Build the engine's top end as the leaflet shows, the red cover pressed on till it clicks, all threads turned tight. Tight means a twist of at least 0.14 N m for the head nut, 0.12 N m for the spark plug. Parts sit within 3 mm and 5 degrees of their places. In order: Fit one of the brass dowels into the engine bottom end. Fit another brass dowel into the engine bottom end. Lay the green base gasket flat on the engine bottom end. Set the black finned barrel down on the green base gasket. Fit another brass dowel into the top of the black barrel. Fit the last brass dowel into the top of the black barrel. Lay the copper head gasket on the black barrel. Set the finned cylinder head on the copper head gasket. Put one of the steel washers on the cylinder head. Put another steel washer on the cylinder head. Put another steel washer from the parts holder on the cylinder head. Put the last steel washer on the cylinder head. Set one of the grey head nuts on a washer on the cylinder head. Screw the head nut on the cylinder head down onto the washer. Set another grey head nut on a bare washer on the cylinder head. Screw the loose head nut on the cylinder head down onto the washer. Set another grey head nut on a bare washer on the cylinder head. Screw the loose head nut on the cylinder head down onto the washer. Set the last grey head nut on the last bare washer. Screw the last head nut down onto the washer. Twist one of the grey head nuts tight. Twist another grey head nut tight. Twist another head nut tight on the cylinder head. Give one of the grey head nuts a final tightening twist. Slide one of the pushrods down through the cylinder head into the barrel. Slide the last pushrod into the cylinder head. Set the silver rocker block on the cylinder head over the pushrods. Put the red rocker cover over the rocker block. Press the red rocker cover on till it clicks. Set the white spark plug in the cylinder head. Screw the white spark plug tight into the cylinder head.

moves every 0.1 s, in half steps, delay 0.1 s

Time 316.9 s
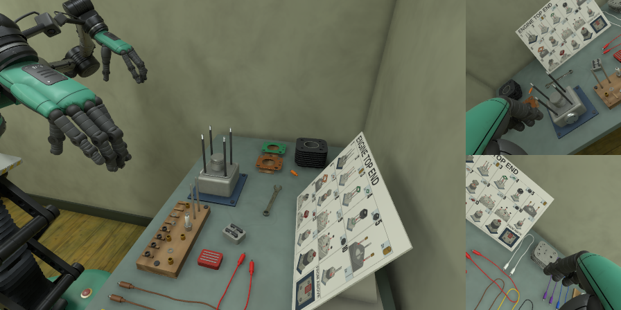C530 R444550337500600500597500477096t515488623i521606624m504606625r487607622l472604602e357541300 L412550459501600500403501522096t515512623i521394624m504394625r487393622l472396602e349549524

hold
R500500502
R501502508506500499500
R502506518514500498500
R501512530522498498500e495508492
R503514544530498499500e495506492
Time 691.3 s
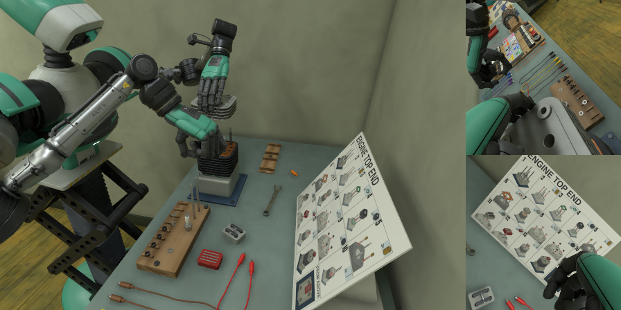C530 R481578378498600499600502491009t518529606i518565608m507543574r490540566l478539559e404566326 L482567450502600499527500596096t516512622i522383616m505384620r488384617l472390599e455563532

R496462500500500498500e500486514 L494456501e500486482
R496450500e498472516 L494444501e498472480
R494446501e500466516 L494440501500500498500e498464480
R496444500e502464516 L496438500e500460480
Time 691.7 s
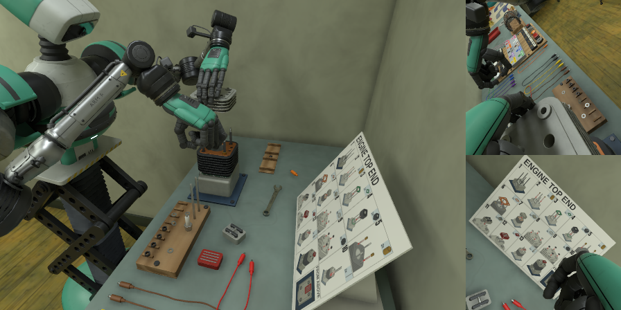C530 R481571378499600499600501491009t518529606i518565608m507543574r490540566l478539559e404564328 L482560450502600499527500596096t516512622i522383616m505384620r488384617l472390599e455560529

R498450500e499464512 L500444498e498460484
R500462500e495466509 L500454498e497462490
R500462500e495466509 L498454498e495462490
R498456500e497464510 L498450500e495460490
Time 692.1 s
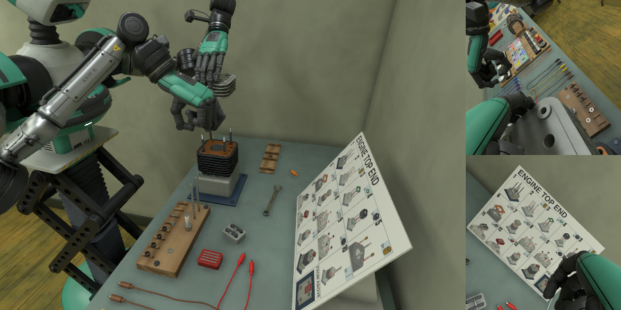C530 R480561378499600499600501491009t518529606i518565608m507543574r490540566l478539559e404556330 L481549450502600499527500596096t516512622i522383616m505384620r488384617l472390599e454553526

R496454500e497462510 L498450500e495458490
R498458500e497464508 L498450500e497460490
R500460500e497466508 L498454500e497462490
R500462500e497468510 L500456500e497462490
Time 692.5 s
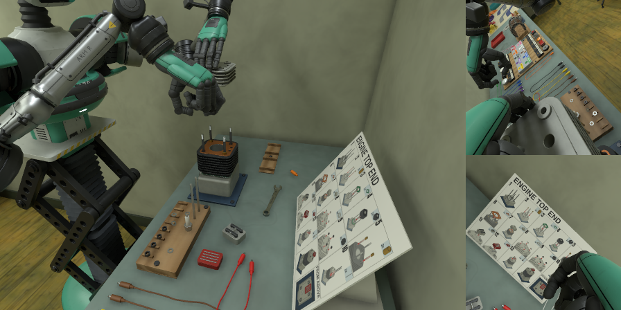C530 R480552378499600498600501491009t518529606i518565608m507543574r490540566l478539559e403548332 L481540450502600499527500596096t516512622i522383616m505384620r488384617l472390599e453545524

R498460500e497466510 L500452498e497460490
R498464500e497470510 L498456500e497464490
R498474500500500502500e497478510 L496468500e495474492
Re499494508 Le497492494
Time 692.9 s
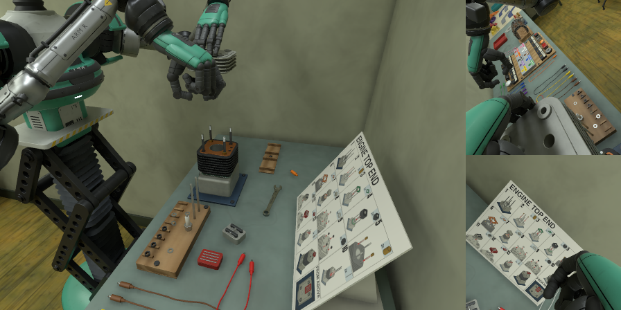C530 R481544378499600498600501491009t518529606i518565608m507543574r490540566l478539559e403542334 L482532450502600499527500596096t516512622i522383616m505384620r488384617l472390599e452537523

hold
hold
hold
hold
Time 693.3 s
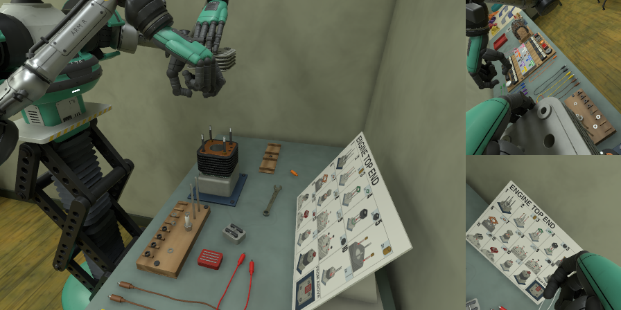C530 R481543378498600499600502491009t518529606i518565608m507543574r490540566l478539559e402541336 L482532450502600499527500596096t516512622i522383616m505384620r488384617l472390599e451537522

L515508504e497492510
L531526509e496492515
R498498500 L546540513e495500511
L550544513e498508500
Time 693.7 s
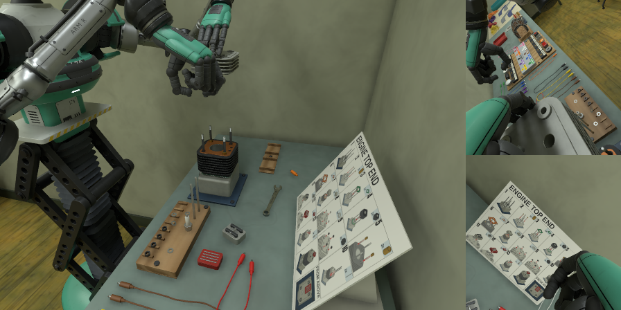C530 R480543378498600499600502491009t518529606i518565608m507543574r490540566l478539559e403541336 L485535450502600500527500596096t516513622i522383616m505384620r488384617l472390599e451536524

L552548512e500510496
L552546512e501510492
L552544512e501508490
L550544513e503506488
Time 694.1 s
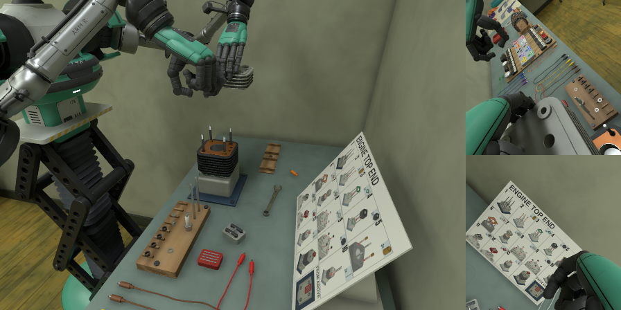C530 R481543378498600499600502491009t518529606i518565608m507543574r490540566l478539559e403541336 L496546453502600499527500596096t516513622i522383616m505384620r488384617l472390599e451538523

L550546513498502498500e504504483
L550546515e506502481
L550544513e508500479
L547542511e509498475
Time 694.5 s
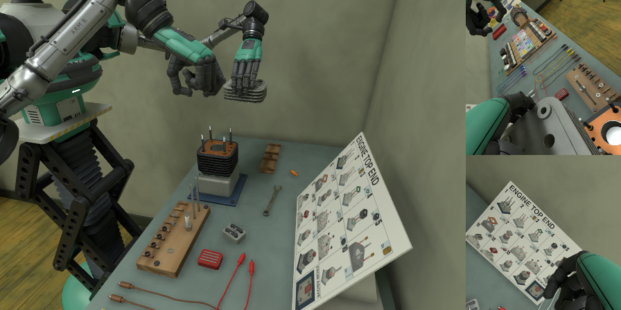C530 R481543378498600499600502491009t518529606i518565608m507543574r490540566l478539559e402541336 L508558456501600499528501596096t516513622i522383616m505384620r488384617l472390599e451540519

L539532510e510496477
L527518507500500498500e508494483
L512506503e505496491
Le502498498
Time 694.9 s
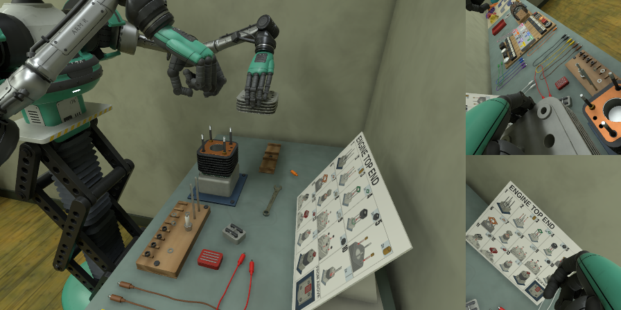C530 R481543378498600499600502491009t518529606i518565608m507543574r490540566l478539559e403541336 L516567458501600499528501596096t516513622i522383616m505384620r488384617l472390599e453539514

hold
L496490500
hold
hold
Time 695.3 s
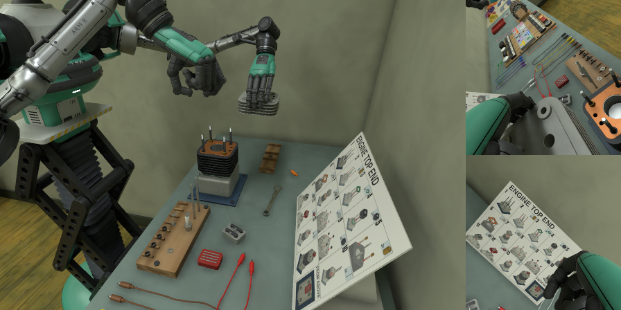C530 R481543378498600499600502491009t518529606i518565608m507543574r490540566l478539559e403541336 L517568458502600499528501596096t516513622i522383616m505384620r488384617l472390599e453539514

hold
L498488500
hold
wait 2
L475498493
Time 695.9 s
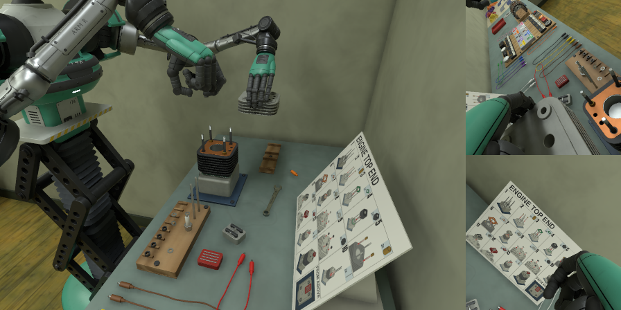C530 R481543378498600499600502491009t518529606i518565608m507543574r490540566l478539559e403541336 L517567458502600499528501596096t516513622i522383616m505384620r488384617l472390599e453539514

L452506487
L438512485498500498500
L434510483
L434510481
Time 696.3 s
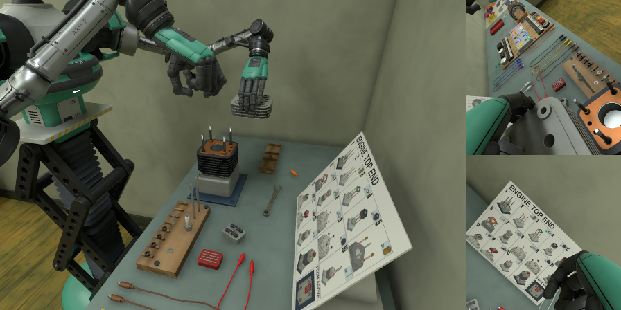C530 R481543378498600499600502491009t518529606i518565608m507543574r490540566l478539559e403541336 L510570456502600499528501596096t516513622i522383616m505384620r488384617l472390599e450544519

L434510481498502498500
L436512483
L436512483e473514533
L436512483498500500500i500528507m499526503e475512529
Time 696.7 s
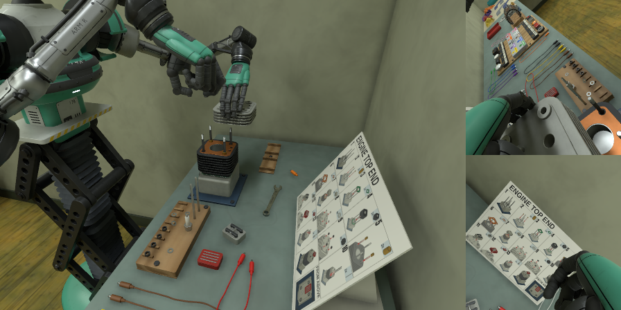C530 R481543378498600499600502491009t518529606i518565608m507543574r490540566l478539559e403541336 L497574452504600498528501596096t516513622i522383616m505384620r488384617l472390599e444550527

L438512483e475512527
L450514487498500498500e478512521
L469514491e485508514
L486508498e493504507
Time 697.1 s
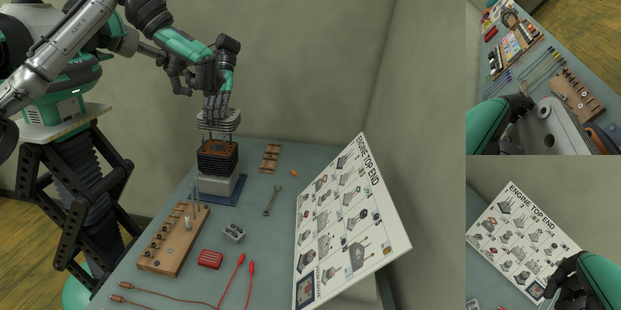C530 R481543378498600499600502491009t518529606i518565608m507543574r490540566l478539559e403541336 L485578449504600497528502596096t517513622i521383616m504384620r488384617l472390599e439552532

Le498502502
hold
hold
hold
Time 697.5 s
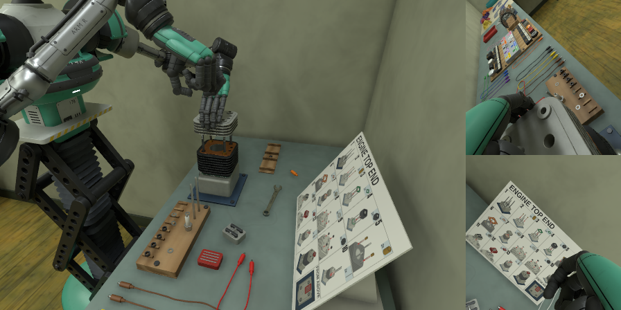C530 R481543378498600499600502491009t518529606i518565608m507543574r490540566l478539559e403541336 L483580449504600497528502596096t517513622i521383616m504384620r488384617l472390599e438553533

L498496500
L500500502500502500500
L500502502
L500502500
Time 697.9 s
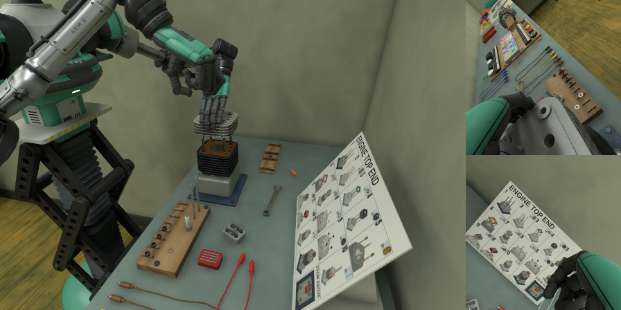C530 R481543378498600499600502491009t518529606i518565608m507543574r490540566l478539559e403541336 L483581449503600497529502596096t517513622i521383616m504384620r488384617l472390599e438553533

L498502500
L498502500
L498502500
L498502500
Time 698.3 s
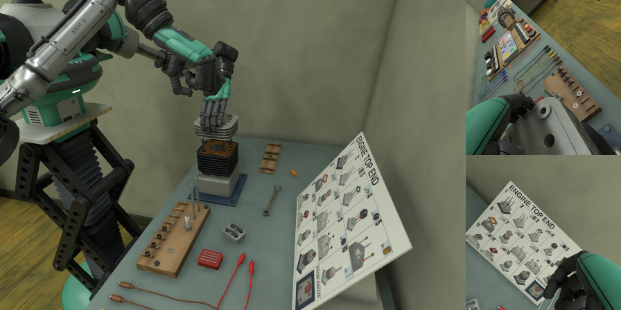C530 R481543378498600499600502491009t518529606i518565608m507543574r490540566l478539559e403541336 L483583449504600497529502596096t517513622i521383616m504384620r488384617l472390599e438554533

L498502500
L498500500
hold
hold
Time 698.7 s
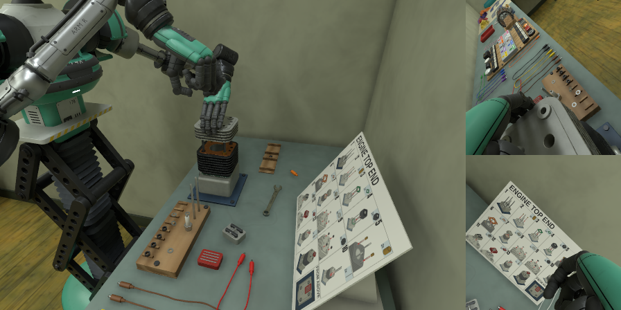C530 R481543378498600499600502491009t518529606i518565608m507543574r490540566l478539559e403541336 L483585449503600497529502596096t517513622i521383616m504384620r488384617l472390599e437555533

hold
L498506500
L498520500t495451499i501529508m501525504
L498528500
L498526498
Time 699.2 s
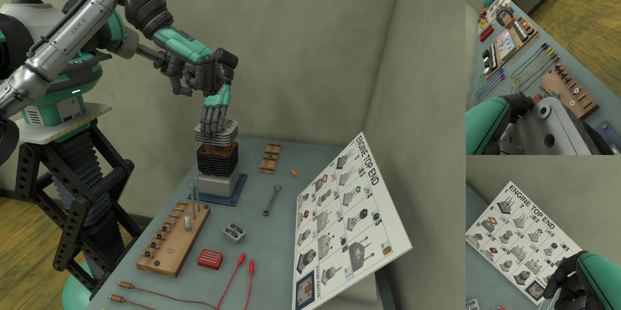C530 R481543378498600499600502491009t518529606i518565608m507543574r490540566l478539559e403541336 L483589449503600497529502596096t516513622i521383616m505384620r488384617l472390599e437556533

L498520498
L498512500
L498502500498500498500
hold
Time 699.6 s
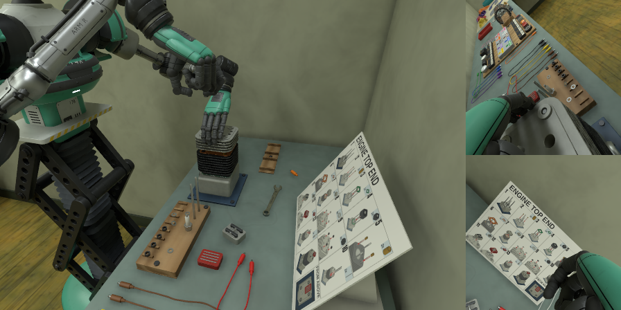C530 R481543378498600499600502491009t518529606i518565608m507543574r490540566l478539559e403541336 L483594449504600497529502596096t516513622i522383616m505384621r488384617l472390599e435557532

hold
L498492500
L498494500
L496496500
L498498500
L498500500
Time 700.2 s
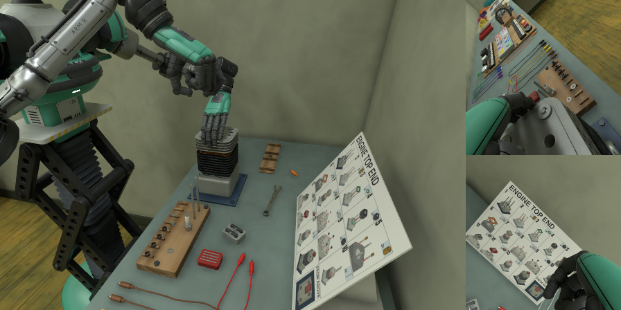C530 R481543378498600499600502491009t518529606i518565608m507543574r490540566l478539559e403541336 L483595449504600497529502596096t516513622i522383616m505384621r488384617l472390599e435558533

L498502500
L498502500
L498504500
L498502500
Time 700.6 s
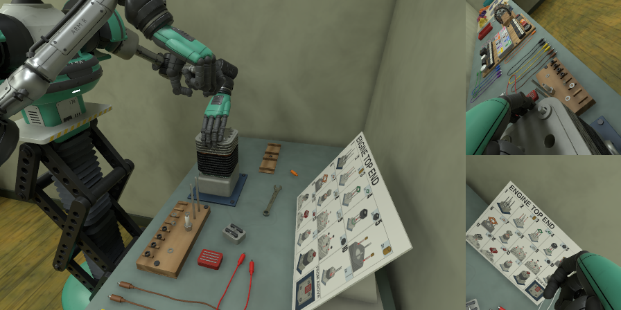C530 R481543378498600499600502491009t518529606i518565608m507543574r490540566l478539559e403541336 L483597449504600497529502596096t516513622i522383616m505384621r488384617l472390599e435558533

L498502500
L498506500
L498492500
hold
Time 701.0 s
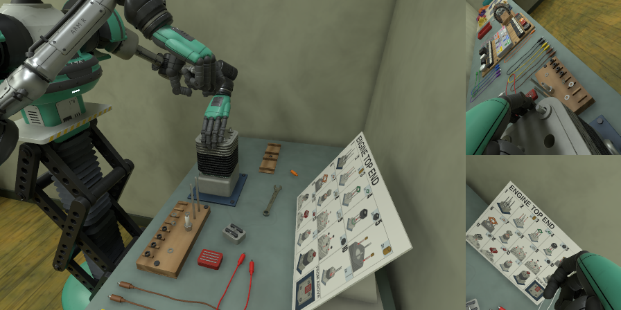C530 R480543378498600499600502491009t518529606i518565608m507543574r490540566l478539559e403541336 L483597449504600497529501596096t516513622i522383616m505384621r488384617l472390599e435558532

hold
hold
hold
hold
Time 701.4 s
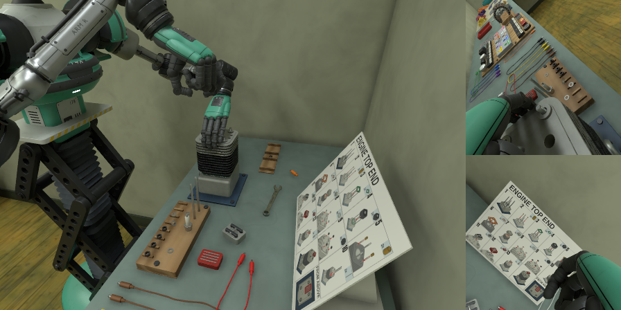C530 R481543378498600499600502491009t518529606i518565608m507543574r490540566l478539559e403541336 L483597449504600497529502596096t516513622i522383616m505384621r488384617l472390599e435558532

L498496500
L500498500
hold
L498500500
hold
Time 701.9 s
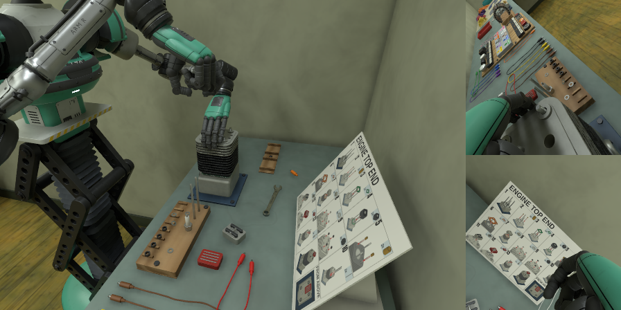C530 R480543378498600499600502491009t518529606i518565608m507543574r490540566l478539559e403541336 L483597449504600497529501596096t516513622i522383616m505384621r488384617l472390599e435558532

hold
L498502500t497475503i501515505m500512502r501508503l500499500
L498500500t500501500i500500501m500500501r500500501
Lt501503499i500497498m500496498r500496498
Lt501504498i500496497m500495498r500496497l500498499
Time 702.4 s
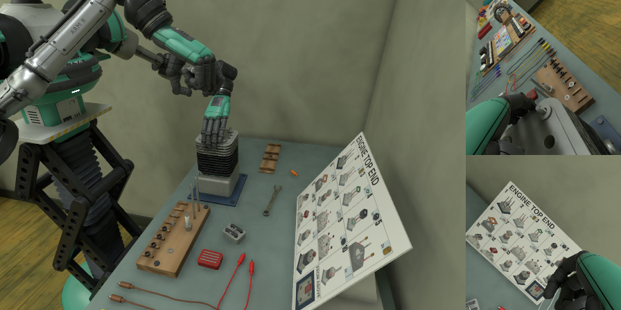C530 R480543378498600499600502491009t518529606i518565608m507543574r490540566l479539560e403541336 L483597449504600497529502596096t515511622i522385617m505387622r489386618l472390598e435558532

Lt501503498i500497497m500496497r500496497l500497498
L500496500t500503498i500496497m500496497r500496497l500497498
L500480500t500509496i500491494m500493494r500492494l500494494
L500460500t502514493i499491494m499493494r499493494l499491491
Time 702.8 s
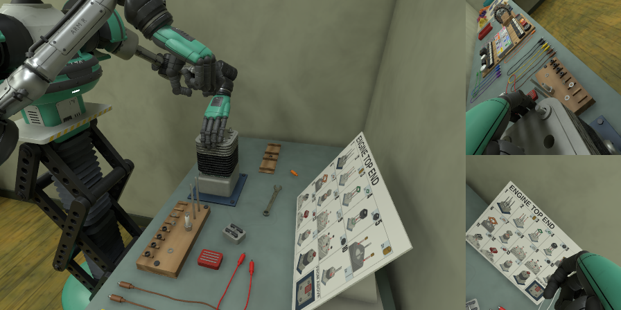C530 R480543378498600499600502491009t518529606i518565608m507543574r490540566l479539560e403541336 L483597449504600497529502596096t516516620i522380614m505381619r488381615l472388596e434558533

L500442500502500500500t500513493
L500434500t498508495i499498499m499498498l498494494
L500442502t498503497i500501501
L498458502i500503503
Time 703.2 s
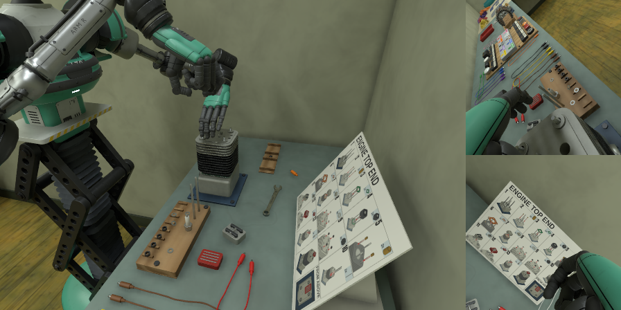C530 R480543378498600499600502491009t518529606i518565608m507543574r490540566l479539560e403541336 L483585449504600497529501596096t516531612i521372608m504374613r488374609l471380590e437555533

L498478500i500503503
L500492500
hold
hold
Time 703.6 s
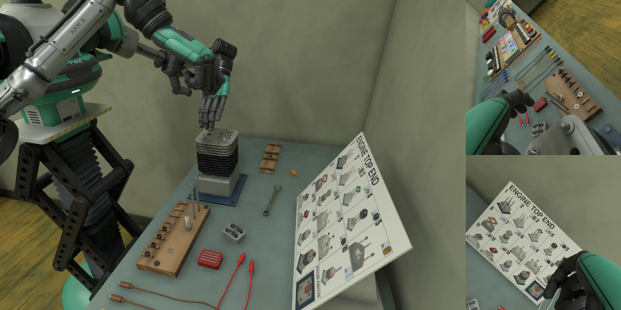C530 R480543378498600499600502491009t518529606i518565608m507543574r490540566l479539560e403541336 L483581449504600497529501596096t515532611i521375611m504374613r488374609l471380589e438554533

hold
hold
L500502500
hold
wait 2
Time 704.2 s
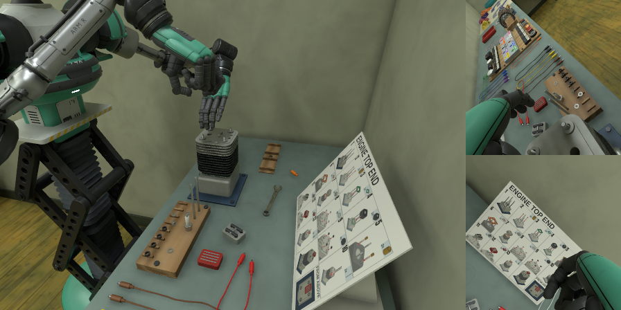C530 R480543378498600499600502491009t518529606i518565608m507543574r490540566l479539560e403541336 L483581449504600497529501596096t515532611i521375611m504374613r488374609l471380589e438554533

Li500501501m500502500
Lt500496504i498505505m500515504r500509504l500501501
Lt502490508i496512509m500556497r500545507l501519513
Lt502485510i495517510m501572477r501577484l505560512
Lt501485508i496515508m502560462r502572460l508577484
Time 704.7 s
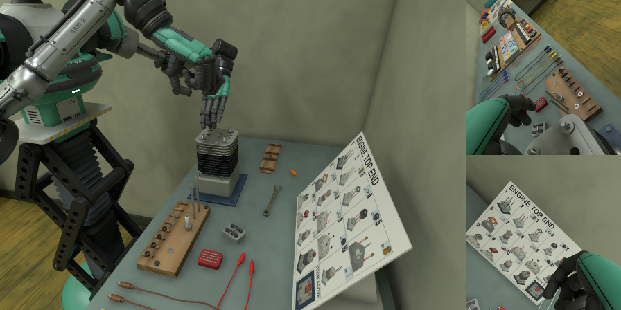C530 R480543378498600499600502491009t518529606i518565608m507543574r490540566l479539560e403541336 L483581449504600497529501596096t516525617i518382618m504411616r488402616l472391599e438554533

Lr501540453l506558458
Lt498494502r501511471l503523460
Lm501502493r501501489l500503479
Lm501502495r501501497l501500493
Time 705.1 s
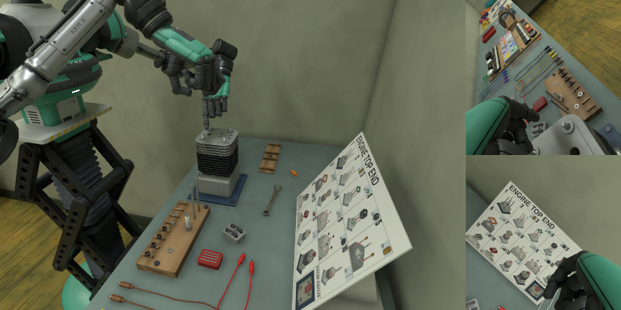C530 R480543378498600499600502491009t518529606i518565608m507543574r490540566l479539560e403541336 L483581449504600497529501596073t516512623i515394624m506455579r490460569l478461565e438554533

Lr500500498l500499496 B499498500
Lm500501498l501500498 B496492500
L500500498l500500499 B491482500
B487473500
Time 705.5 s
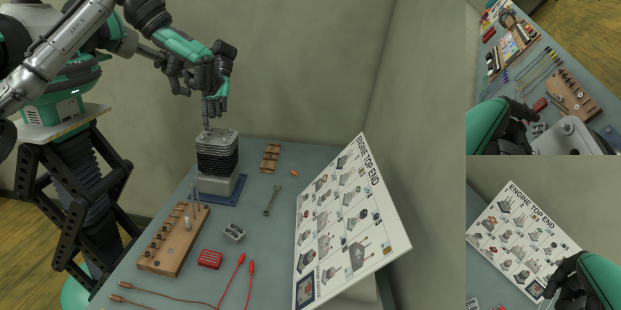C530 R480543377498600498600502491009t518529606i518565608m507543574r490540566l479539560e402541335 L482582448504600497529502596072t515512623i515394624m506456575r490460566l479461560e437554532

B483466499
B480461499
B479458499
B479458500
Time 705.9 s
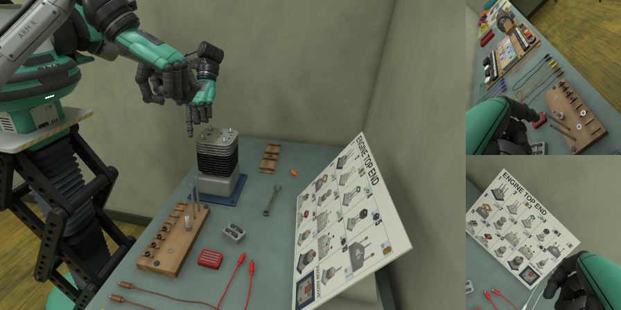C530 R468543363498600499600502490009t518529606i518565608m507543574r490540566l479539560e392541323 L471581435504600497529501596072t515512623i515394624m506456574r490460566l478461560e427554520

B480460499
L502500502 B482464499
B485470499
B489477500
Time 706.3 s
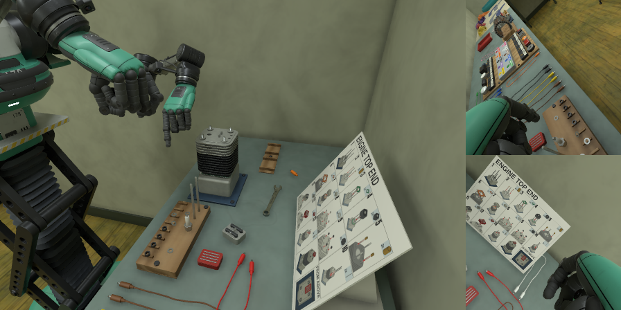C530 R455543349498600499600502490009t518529606i518565608m507543574r490540566l479539560e379541309 L459581421504600497529501596072t515512623i515394624m506456574r490460566l478461560e415554506

B494486500
hold
hold
hold
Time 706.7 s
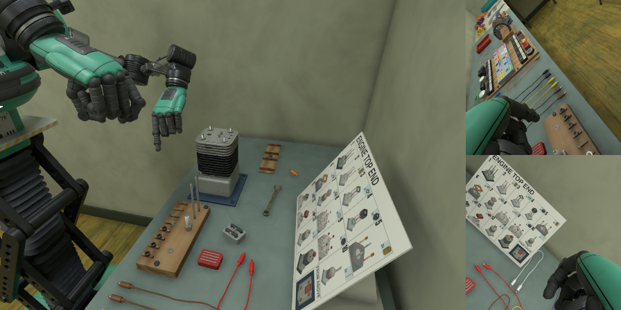C530 R452543345498600499600502490009t518529606i518565608m507543574r490540566l479539560e374541304 L455581416504600498529501596072t515512623i515394624m506456574r490460566l478461560e410554500

hold
hold
hold
hold
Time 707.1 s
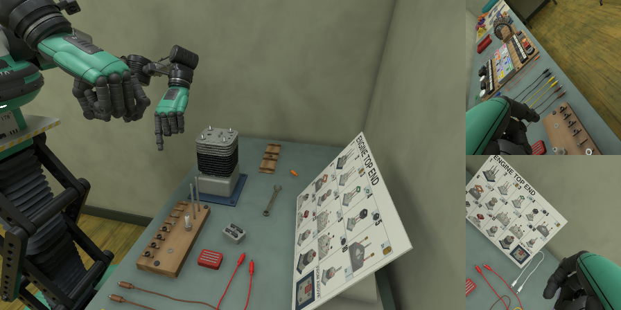C530 R452543346498600499600502490009t518529606i518565608m507543574r490540566l479539560e374541304 L455581417504600497529501596072t515512623i515394624m506456574r490460566l478461560e410554501

hold
hold
hold
hold
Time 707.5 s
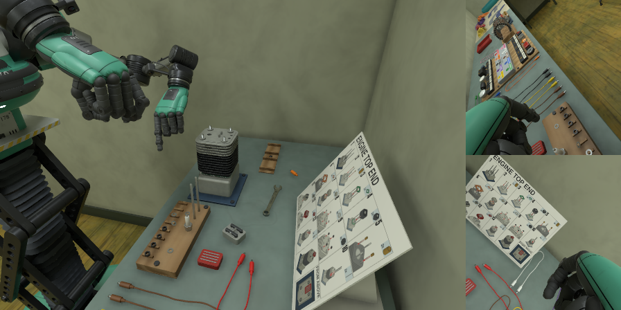C530 R452543346498600499600502490009t518529606i518565608m507543574r490540566l479539560e374541304 L456581417504600497529501596072t515512623i515394624m506456574r490460566l478461560e410554500

hold
hold
hold
hold
hold
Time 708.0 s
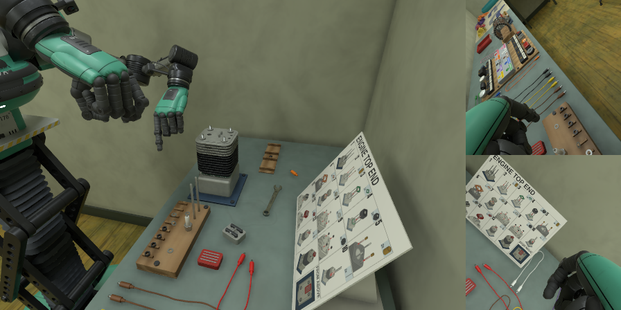C530 R452543346498600499600502490009t518529606i518565608m507543574r490540566l479539560e374541304 L456581417504600497529501596072t515512623i515394624m506456574r490460566l478461560e410554501

hold
hold
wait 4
L500500500500490500500t500492502i500509502
L500502500500480500500t500486502i500515502
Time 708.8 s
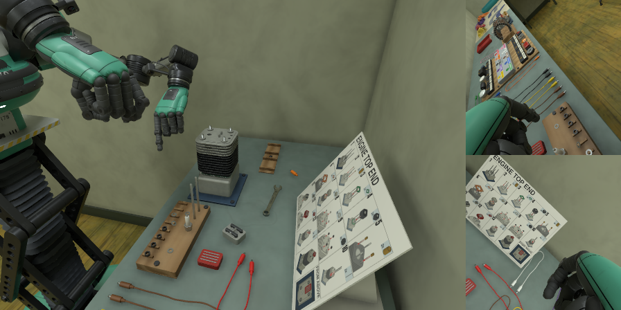C530 R452543346498600499600502490009t518529606i518565608m507543574r490540566l479539560e374541304 L456581417504600497529501596072t515512623i515394624m506456574r490460566l478461560e410554501

L498506500500472500500t500485500i500516498
L498510498498466500500t500489496i500512493
L500514498498460500500t500492491i500511485
L500514498498460500500t501489484i501511485
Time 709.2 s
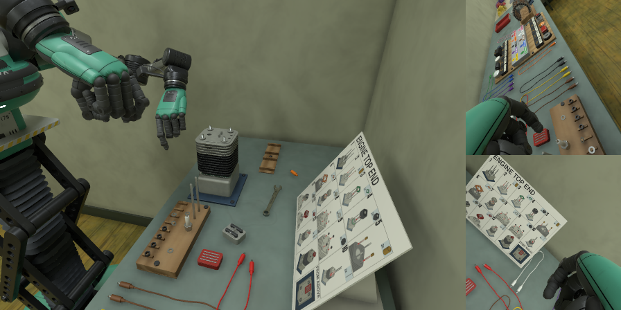C530 R452543346498600499600502490009t518529606i518565608m507543574r490540566l479539560e374541304 L456583417504600498507502600045t515495623i515415621m506456574r490460566l478461560e408554504

L500516498500460500500t500490486i501510490
L500518498498460500500t501488490i502510496
L500518498498460500500t501489496i501509499
L500516498498462500500t502490499i501505500
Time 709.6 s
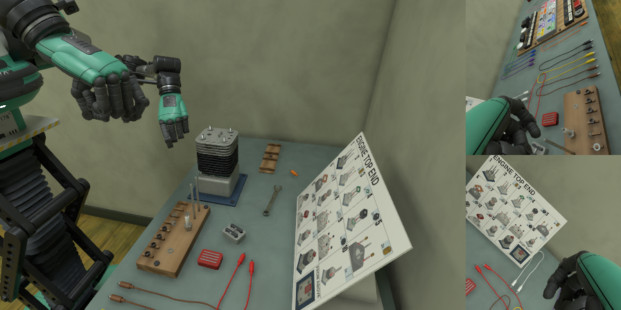C530 R452543346498600499600502490009t518529606i518565608m507543574r490540566l479539560e374541304 L456587416505600498478503597024t516481607i517428608m506456574r490460566l478461560e404555508

L500516498500462500500t501491500i500505500
L500518498500460500500t500498500i501503499
L500518498500460500500t500494496i502512494m500500498r500500498l500500498
L500518498498460500500t500502500i500502500m500500501r501500500l501500500
